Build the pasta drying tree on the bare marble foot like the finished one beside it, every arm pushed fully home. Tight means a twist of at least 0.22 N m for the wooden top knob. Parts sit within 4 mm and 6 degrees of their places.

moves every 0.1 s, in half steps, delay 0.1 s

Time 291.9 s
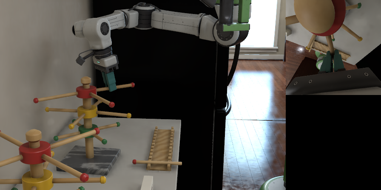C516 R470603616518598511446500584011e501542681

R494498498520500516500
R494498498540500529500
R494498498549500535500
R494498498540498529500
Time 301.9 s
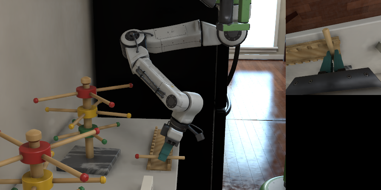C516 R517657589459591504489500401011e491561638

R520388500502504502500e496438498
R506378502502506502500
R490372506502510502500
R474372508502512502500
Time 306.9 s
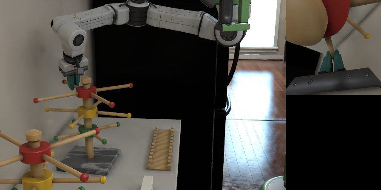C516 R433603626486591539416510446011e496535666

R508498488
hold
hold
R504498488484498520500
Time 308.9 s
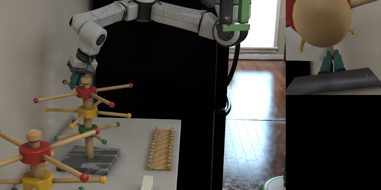C516 R433603625457588522419473448011e502533680

R510500488516496472500
R510500488527498452500
R512498488529498448500
R512498490531500448500
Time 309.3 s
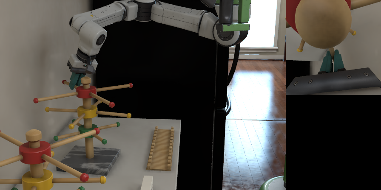C516 R434603624465590527417484446011e500533675

R512498490527500454500
R508498488504500488500
R506498486482498522500
R506498488480498524500
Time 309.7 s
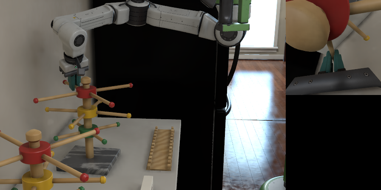C516 R434603625486591540416511446011e496534665

R508498488488498510500
hold
hold
R506498488
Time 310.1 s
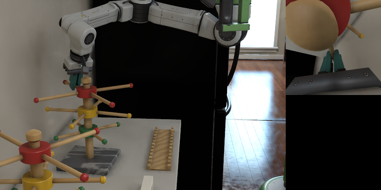C516 R435603624478591534416500445011e497533668

hold
R506498488496500502500
R504498488484498518500
R502498488473498536500
R504498488467498547500
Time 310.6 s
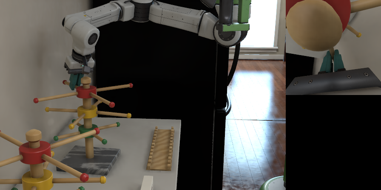C516 R434603624469591529417489446011e498532671

R504496488471498542500e533506571
R508498490492496508500e508506520
R510500490516496472500
R510500490527498452500
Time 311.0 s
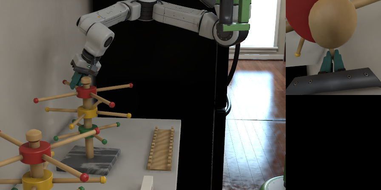C516 R434603624454586519420469448011e503533682

R512498490529500448500
R512498490529500448500
R510498490525498456500
R508498488504498490500
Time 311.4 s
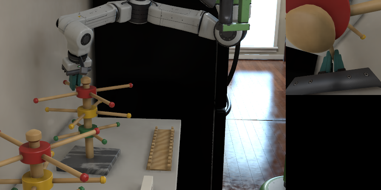C516 R435603624486591540417511446011e496533665

R506498488480500526500
R506498488469500545500
R504498486467498547500
R504498486465496549500
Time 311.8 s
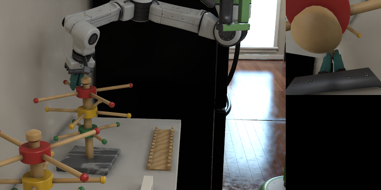C516 R435603623465590527417484447011e499531674

R506498486469496543500
R508498488490496508500
R510500488516496470500
R512500488527498452500
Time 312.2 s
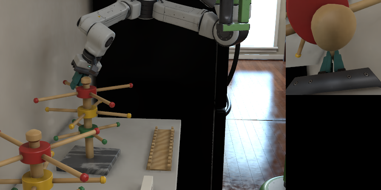C516 R435603623457588522419474447011e501531678

R512498488529500448500
R512498490531498448500
R510498488527498454500
R508498488504500488500
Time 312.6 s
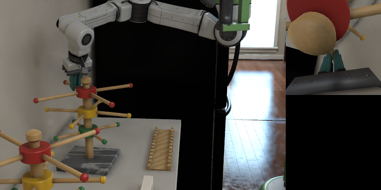C516 R435603623489590542417515446011e494533660

R506498486480500526500e517492556
R506498488467500547500
R504498486465498549500
R504498486465496549500
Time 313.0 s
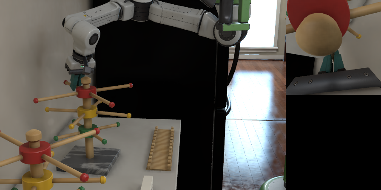C516 R435603622465590527417483447011e499531674

R506496484469496543500
R508498486490498508500
R510500488516498470500
R510500490527498452500
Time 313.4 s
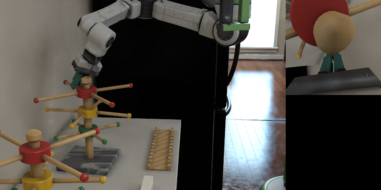C516 R435603622454586520420469449011e503530681

R510498490527498452500
R504496500518500470500
R498496508508502488500
R496496510
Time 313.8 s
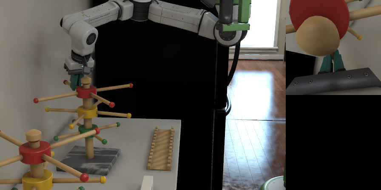C516 R436603622477591534416500446011e497531667

hold
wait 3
R496496506500502502511
hold
R496496508
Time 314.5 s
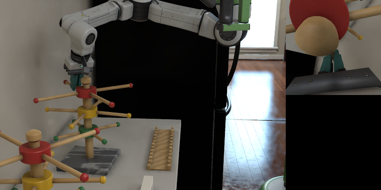C516 R436603622477591535416500446011e497531666

hold
hold
hold
R502496498
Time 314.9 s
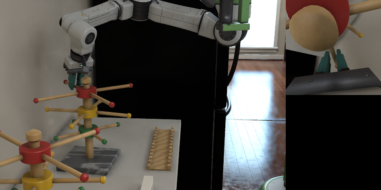C516 R435602624477591535416499446022e497531667

R504488496
R508472490500500500478
R516454482
R528444480502498498500
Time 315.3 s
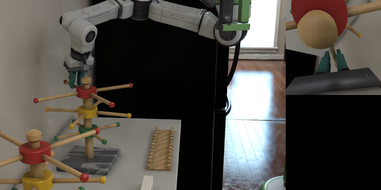C516 R436600622477591535416499446022e497529667

R542442481502498496500
R558450485502498494500
R572462487504496494500
R582480489506494492500
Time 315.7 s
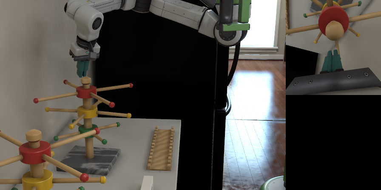C516 R444588618479591535416502445000e500521667

R590498487506492492500
R594520481508488492500
R596540474512486492500
R594560469514482494500e482524470
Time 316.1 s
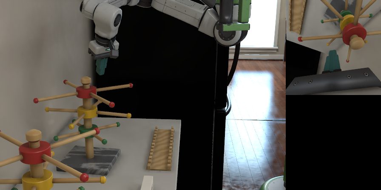C516 R465588614481590539421510439000e501518667

R591578467514478494500
R590588471516474496500
R586592477518472498500
R576594481518470498500
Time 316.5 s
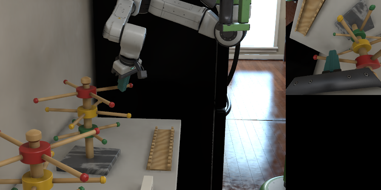C516 R482603609477586545431519430000e497524660

R560596487516468498500
R540598487516466500500
R518600484516468500500
R498606478516474500500
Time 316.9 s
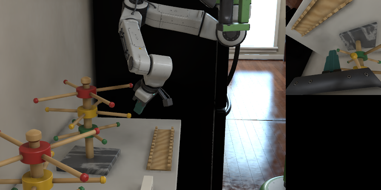C516 R495624605467580549450529419000e492536645

R482614478514480498500
R468618479512484498500
R456612481510490496500e505584460
R448596485506496496500e508574474
